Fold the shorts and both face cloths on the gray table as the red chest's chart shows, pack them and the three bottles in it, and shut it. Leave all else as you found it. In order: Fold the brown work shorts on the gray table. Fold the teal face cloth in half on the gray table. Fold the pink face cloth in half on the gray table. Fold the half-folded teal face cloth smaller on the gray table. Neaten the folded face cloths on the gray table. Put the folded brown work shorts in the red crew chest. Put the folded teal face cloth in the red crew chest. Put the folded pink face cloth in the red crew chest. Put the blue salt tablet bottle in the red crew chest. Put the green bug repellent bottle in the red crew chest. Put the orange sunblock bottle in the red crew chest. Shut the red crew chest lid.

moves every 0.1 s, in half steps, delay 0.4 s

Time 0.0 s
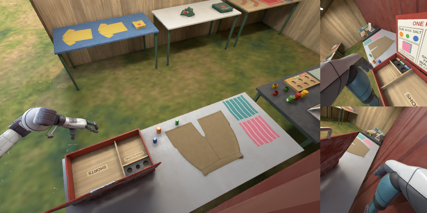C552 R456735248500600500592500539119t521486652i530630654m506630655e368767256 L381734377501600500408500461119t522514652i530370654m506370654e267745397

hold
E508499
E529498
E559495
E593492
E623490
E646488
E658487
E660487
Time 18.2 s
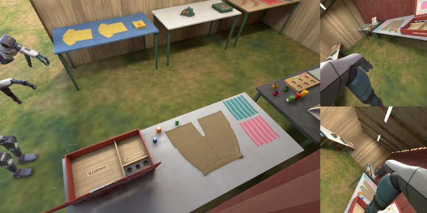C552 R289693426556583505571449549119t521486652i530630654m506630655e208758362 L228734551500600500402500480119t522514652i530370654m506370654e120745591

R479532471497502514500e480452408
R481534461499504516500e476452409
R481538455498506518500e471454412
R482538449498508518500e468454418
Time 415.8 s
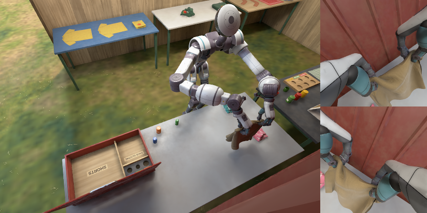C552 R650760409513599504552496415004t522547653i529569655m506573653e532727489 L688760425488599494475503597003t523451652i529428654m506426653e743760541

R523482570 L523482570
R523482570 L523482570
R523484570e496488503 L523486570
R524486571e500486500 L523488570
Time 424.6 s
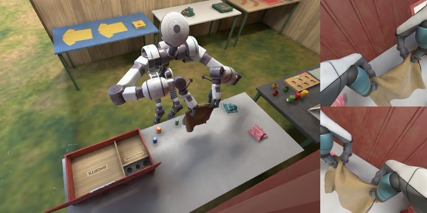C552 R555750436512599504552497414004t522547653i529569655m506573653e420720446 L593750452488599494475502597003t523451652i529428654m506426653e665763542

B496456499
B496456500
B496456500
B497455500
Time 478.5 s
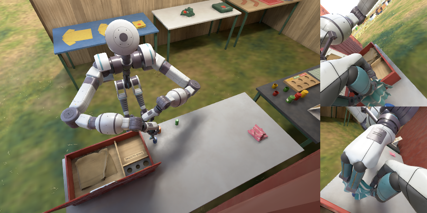C552 R483786409498600499592502539000t522551651i530570654m506567653e349736408 L474786427498599486592507538000t521450652i530430654m506430654e571773519

B500492500
B500494500
B500496500
hold
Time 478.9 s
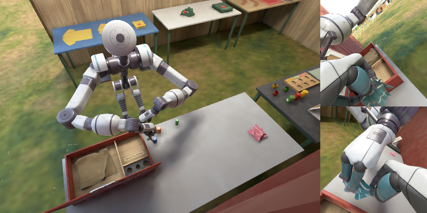C552 R479786407498600499592502539000t522551651i530570654m506567653e346736407 L470786425498599486592507538000t521450652i530430654m506430654e567773518

hold
hold
hold
hold
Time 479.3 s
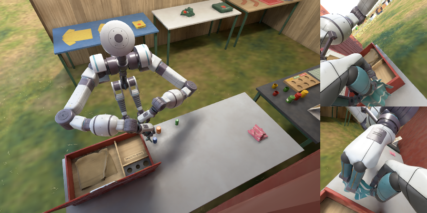C552 R476786406498600499592502539000t522551651i530570654m506567653e343736406 L468786424498599486592507538000t521450652i530430654m506430654e565773516

hold
hold
hold
hold
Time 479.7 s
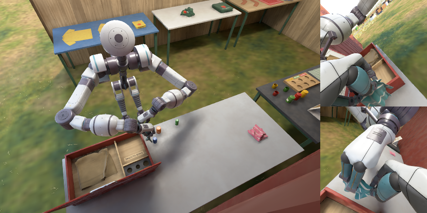C552 R477786406498600499592502539000t522551651i530570654m506567653e343736406 L468786424498599486592507538000t521450652i530430654m506430654e565773517

hold
hold
R503508499 L503508499
R504516497 L504516497
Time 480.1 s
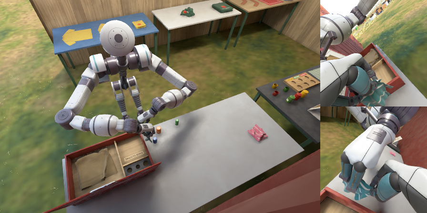C552 R477786406498600499592502539000t522551651i530570654m506567653e343736406 L468786424498599486592507538000t521450652i530430654m506430654e565773517

R505524496 L505524496
R504524493 L504524493
R501524494 L501526494
R498524492 L498526492
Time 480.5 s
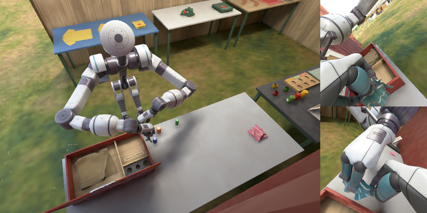C552 R477786406498600499592502539000t522551651i530570654m506567653e343736406 L468786424498599486592507538000t521450652i530430654m506430654e565773517

R492526489 L493526492
R489526487 L488524489
R484524487 L484524487
R480522487 L481522485
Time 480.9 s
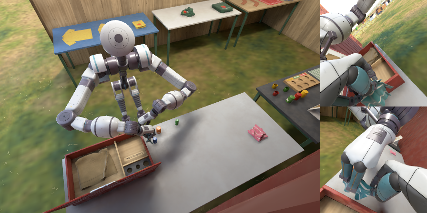C552 R477792404498600499592502539000t522551651i530570654m506567653e344740406 L469792423498599486592507538000t521450652i530430654m506430654e564776518

R476522485e481504506 L478522486
R475522486e481502506 L475520486
R474520486 L474520486
R474522486 L474520486
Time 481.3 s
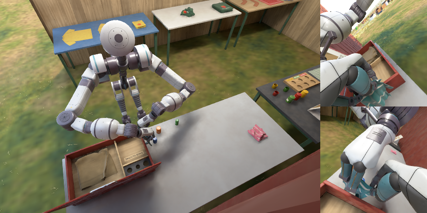C552 R475797402498600499592502539000t522551651i530570654m506567653e341742407 L466797420498599486592507538000t521450652i530430654m506430654e562779516

R474520486 L474522486
R473522487 L471522486
R473522487 L472524489
R473524487 L472524489
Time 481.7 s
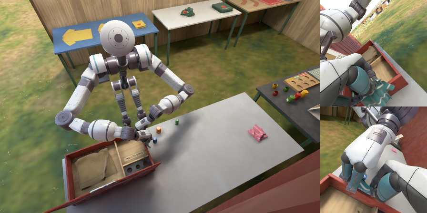C552 R470801399498600499592502539000t522551651i530570654m506567653e338743408 L462800418498599486592507538000t521450652i530430654m506430653e559781513

R473524487 L473524487
R473526487 L473526487
R475528488 L475528488
R476528489e483504506 L475528491
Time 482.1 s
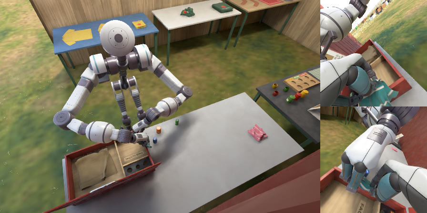C552 R464806396498600499592502539000t522551651i530570654m506567653e333746410 L456806415498599486592507538000t521450652i530430654m506431653e554785509

R476530489 L478528490
R476528489 L476528489
R476530489 L476530489
R478530490 L478530490
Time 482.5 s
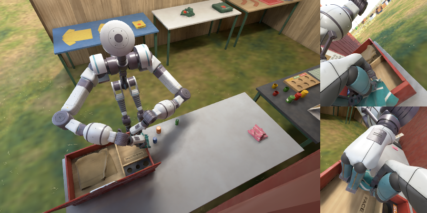C552 R459811394498600499592502539000t522551651i530570654m506567653e329748412 L450811412498599486592507538000t521450652i530430654m506431653e550788506

R479530493 L479530493
R480528491 L479528493
R480528491 L480528491
R480530491 L480528491
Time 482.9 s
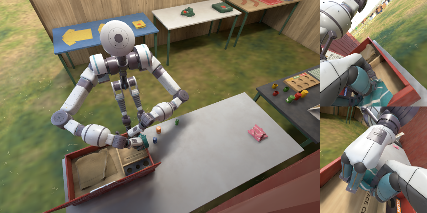C552 R454817392498600499592502539000t522551651i530570654m506567653e326750413 L446817410498599486592507538000t521450652i530430654m506431653e546791504

R480528491 L479528493
R480526491e491502504 L481526494
R481524494 L483526493
R482522492 L482522492
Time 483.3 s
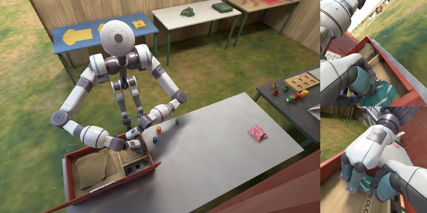C552 R450822390498600499592502539000t522551651i530570654m506567653e324752415 L442822408498599486592507538000t521450652i530430654m506431653e543793503

R481522494 L479520493
R480518491 L480518491e487504491
R480516491 L482518492
R480514491 L482514492
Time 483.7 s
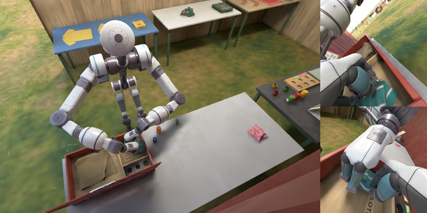C552 R446828388498600499592502539000t522551651i530570654m506567653e322753416 L438828407498599486592507538000t521450652i530430654m506431653e540796502

R481512494 L479510493
R482508492 L482506492
R489506496 L489504496
hold
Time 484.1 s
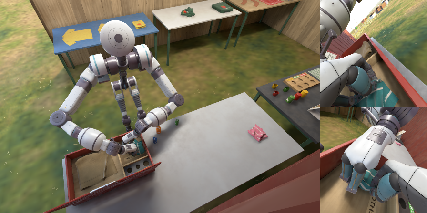C552 R442832387498600499592502539000t522551651i530570654m506567653e320754417 L434832405498599486592507538000t521450652i530430654m506431653e537797500

hold
R498504499
hold
hold
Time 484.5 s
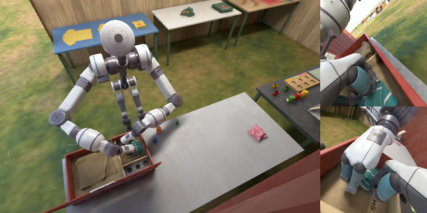C552 R439833385498600499592502539000t522551651i530570654m506567653e318755418 L430833404498599486592507538000t521450652i530430654m506431653e534798499

R500502500t501506498i500495498m500501500 L501500498t501494498i500505498m500501499
R503500499t500499500i500499499m500503501 L503498499t501501500i500501499m500499500
R504496500t500490502i500506501m500509502 L504494500t500510502i500494501m500493501
R504492500t500485502i500510501m500513502 L504490502t500515502i500489501m500489501
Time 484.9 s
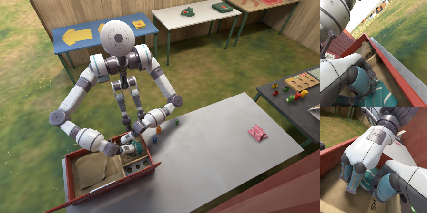C552 R439833385498600499592502539000t522551651i530570654m506567653e318755418 L430833404498599486592507538000t521450652i530430654m506431653e534799499

R504488502t500482502i500513501m500512501 L504488502t500518501i500487501m500488501
R504484502t500490500i500508500 L502484501t500510500i500492500m500493500
R502478501t500496500i500503500 L503472499t500503500i500497500
R500468500t500501500 L501456498
R498460499e495478497 L500444500i500501500
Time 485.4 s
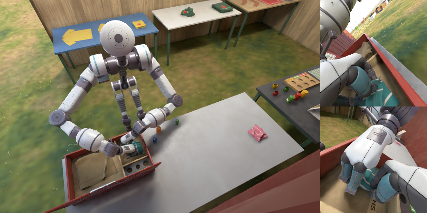C552 R439832385498600499592502539012t522543653i530575654m506575654e318755418 L431832404498599486592507538012t521457653i530425654m506424654e535798499

R500452500e496474495 L501434503
R502446501e496474495 L507426504
R504444502 L515422506
R504438500 L526422510
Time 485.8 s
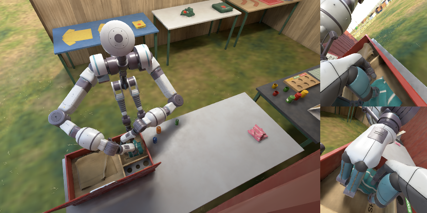C552 R440827386498600499592502539029t522533653i530582655m506582655e317752418 L431825404498599486592507538029t521467653i530417655m506418654e536795497

R508436502t500499500i500501500 L538426519t500501500i500499500
R511436504 L553432524
R517436507m500501500e508472490 L563442530t500502500i500498500m500498500
R524440511t500499500i500501500m500502500e513472489 L573454533
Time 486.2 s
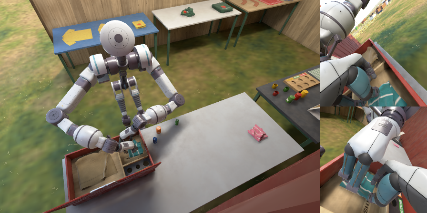C552 R440816386498600499592502539028t522534654i530582655m506582655e316747417 L433810405498599485592507538028t521466653i530418654m506418654e539789494

R531444515m500501500e518476487 L576464535
R537452516t500498500i500502500m500502500 L576472535t500501500i500498500m500499500
R540462518t500499500i500501500m500501500 L572480535t500501500m500499500
R541468516t500497500i500502500m500503500 L568484530t500502500i500498500m500498500e546476553
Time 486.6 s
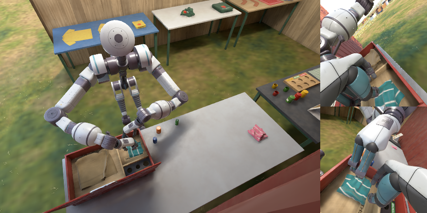C552 R442804387498600499592502539030t522533654i530583655m506583655e317744416 L442798410498599485592508538030t521467653i530417654m506417654e546784497

R540476518t500499500i500501500m500501500 L562486528
R537482516t500497500i500503500m500503500 L555488524t500503500i500498500m500497500
R531488515 L545494522
R518492508 L527496513
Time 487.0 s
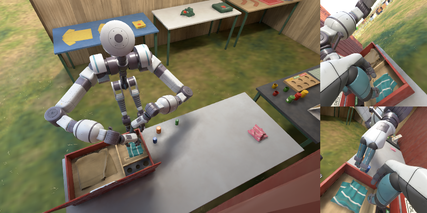C552 R450793390498600499592502539033t521532654i530585655m506585655e323739413 L459791418498599485592508538033t521469653i530415654m506415654e559779510

hold
hold
hold
hold
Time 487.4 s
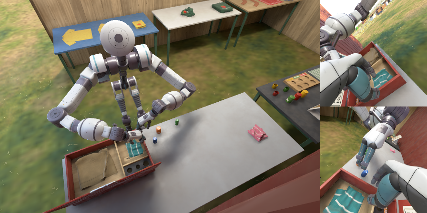C552 R457790393498600499592502539038t521529654i530587655m506588655e327738411 L469789422498599485592507538038t521471653i530413654m506412654e564776517

R491500495502500501500 L513500498t501499500i500501500m500501500
R481498489 L523500495t501498500
R470498484504500502500e481492506 L531500490t501497500m501500500
R466498483 L531500485t500493499i500503500m500501500
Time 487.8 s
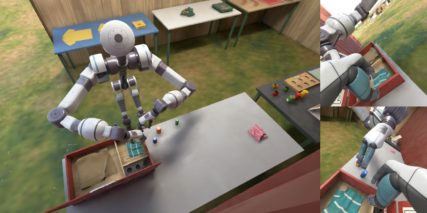C552 R457789393498600499592502539039t521529654i530588655m506588655e328738411 L470789423498599486592507538039t521472653i530413655m506412654e564776518

R463498484504500502500 L534500480501500498500t500499500i500502500m500503500
R460498489504500502500 L534500475t500497500i500502500m500501500
R456496489505500503500 L532500467t501492499i500505499m500503500
R452496492 L524500461t500499500i500502500
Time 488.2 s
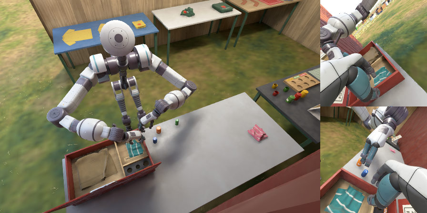C552 R453789391497600501592502539039t521529654i530588655m506588655e324737412 L475789421498599486592507538036t522469653i530413654m506412654e566775520

R450496495504500502500 L514502453501500498500t499500500m500501500
R446498502503498504500e464490516 L504504447t500498500i500502500m500502500
R447498510504498505500e463488518 L493506446501498498500t500501500i500501500m500502500
R447498517505500503500t500499500 L483506447t500498500i500502500m500501500
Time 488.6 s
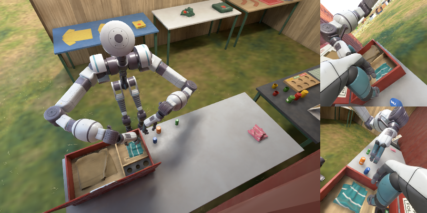C552 R445788389496600503592502539039t521529654i530588655m506588655e319738414 L482789416499599486592507538026t522463653i530418654m506415654e565774518

R451500528505500503500 L474508452t500502500i500500501
R456504535 L466512454499500497500t500500501i500502500m500503500
R464508544504500502500t500497500i500503500m500503500 L461514455t500497500m500502500
R473512549504500502500t500499500i500501500m500501500 L459514459t500500501i500502500m500501500
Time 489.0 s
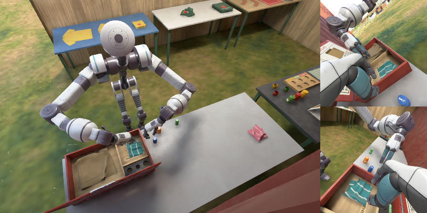C552 R435788390494600505592503540039t521529654i530588655m506588655e313736417 L482790407499599487592506538024t522463653i530419654m506417654e562774511

R484518553505500503500t500496500i500504500m500504500e475500516 L458518465t500499500m500502500
R494522552t500499500i500501500m500501500e485498510 L455520470t500496499i500502500m500501500
R505528549t500496500i500504500m500504500 L454524475t500499500i500501500m500502501
R513532543t500499500i500501500m500500499 L455528478m500501500
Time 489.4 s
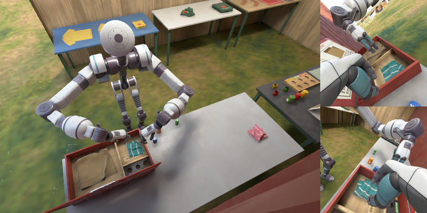C552 R425789398493599508592504540042t521527654i530589655m506589655e302737423 L475792396500599487592505539022t522462653i530421654m506419654e554775500

R517538535t500496500i500503500m500503500 L458532481e475508479
R521542528t500499500i500501500m500501500 L459534484500500500500
R521544521t500496500i500504500m500504500 L466534488
R519546515t501499500i500501500m500501500 L470540493
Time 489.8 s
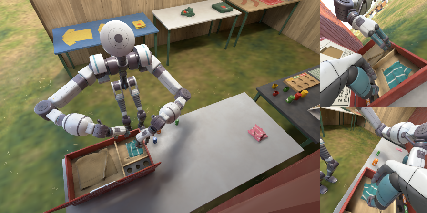C552 R425794408492599509592504540048t521524654i530592655m506592655e300737425 L466797390500599487592505539019t522461653i530422655m506421655e547777493

R516544509t501496500i500503500m500504500 L475538495
R513542505t500499500i500501500m500501500 L479538497
R510538503t500496500i500504500m500504500 L485538499
R505536503t500494500i500507500m500506500 L489538499
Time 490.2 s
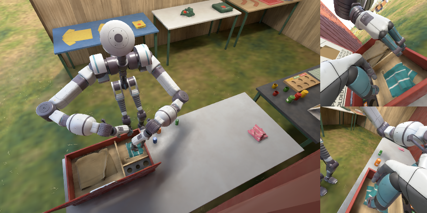C552 R428801413492599509592504540052t521522653i530594655m506594654e302740424 L459803387501599488592504539020t522462654i530422655m506422654e544779491

R503532499t500491500i500509500m500509500 L496534500
R502530501e503508499 L497528501
R500518500e504500497 L500516500
R500506500
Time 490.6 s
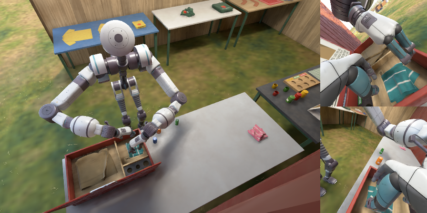C552 R431811414491599510592504540059t521518654i530598655m506598654e305745423 L454812386500599488592504539020t522462654i530422655m506422654e540784491

hold
hold
L500502500
R500504500 L500506500
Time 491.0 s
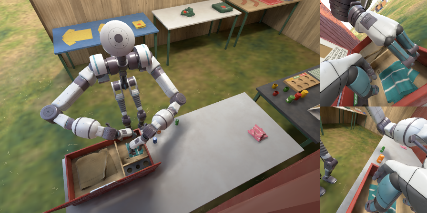C552 R431816414492599510592504540075t521511654i530605655m506606654e305746423 L453817386500599487592504539020t522462654i530422655m506422654e540786491

R500510500 L500510500
R500514500 L500512500
R500512500 L500512500
R500512500 L500512500
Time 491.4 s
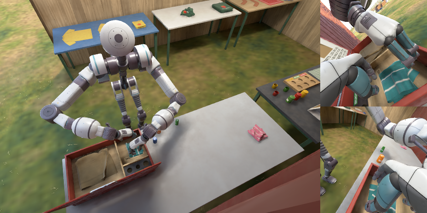C552 R431816414492599509592504540075t521511654i530606655m506606654e305746423 L454817386500599487592505539020t522462654i530422655m506422654e539786491

R500512500 L500512500
R500512500 L500512500
R500512500 L500512500
R500512500 L500512500
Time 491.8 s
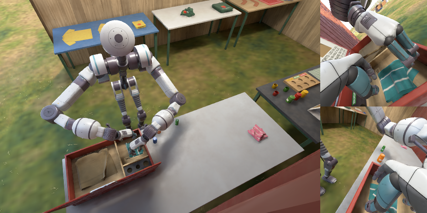C552 R431818414492599510592504540075t521511654i530606655m506606654e306747423 L453819386500599487592505539020t522462654i530422655m506422654e539787492

R500512500 L500514500
R500512500 L500514500
R500512500 L500514500
R500512500 L500512500
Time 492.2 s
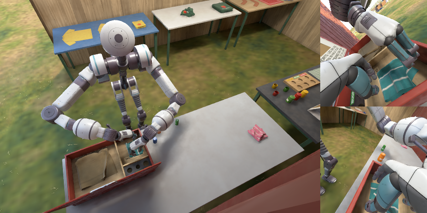C552 R431821414492599509592504540075t521511654i530606655m506606654e306748423 L453821386500599487592505539020t522462654i530422655m506422654e539788492

R500512500 L500512500
R499512502 L500512500
R500512500 L500512500
R500512500 L499512502
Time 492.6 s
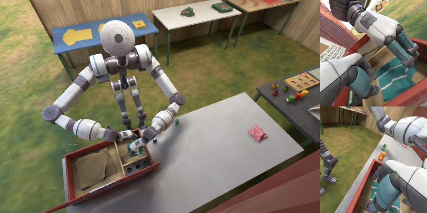C552 R431823414492599509592504540075t521511654i530606655m506606654e306749423 L453824386500599487592505539020t522462654i530422655m506422654e538789493

R500512500 L499512502
R499512502 L500512500
R500512500 L500512500
R500512500 L500512500
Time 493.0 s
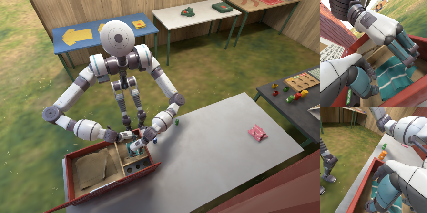C552 R431826414492599509592504540075t521511654i530606655m506606654e306750423 L453827386500599487592504539020t522462654i530422655m506422654e538790494

R500512500 L500512500
R500512500 L500512500
R500512500 L500512500
R500512500 L500512500
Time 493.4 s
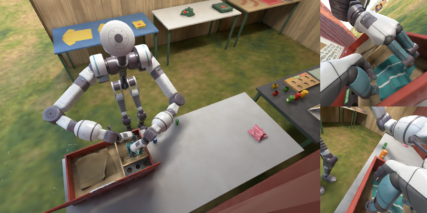C552 R431828414492599509592504540075t521511654i530606655m506606654e306751423 L453829386500599487592505539020t522462654i530422655m506422654e538791494

R500512500e504498497 L500512500
R500508500
hold
hold
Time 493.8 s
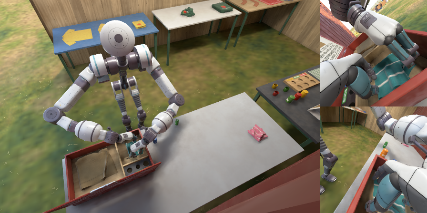C552 R431831415492599509592504540075t521511654i530606655m506606654e307752423 L453831386500599487592505539020t522462654i530422655m506422654e537792495

L500500500
hold
R500502500 L500502500
R500504500 L500504500
L500506500
R500504500
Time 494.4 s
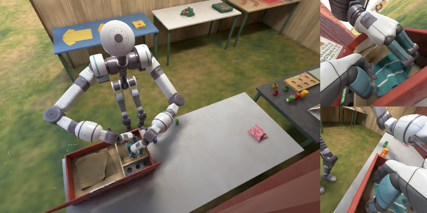C552 R431832415492599509592504540075t521511654i530606655m506606654e307752423 L453833386500599487592505539020t522462654i530422655m506422654e537792495

R500504500 L501506498
R500506500 Lt500501500
L500504500
L500504500
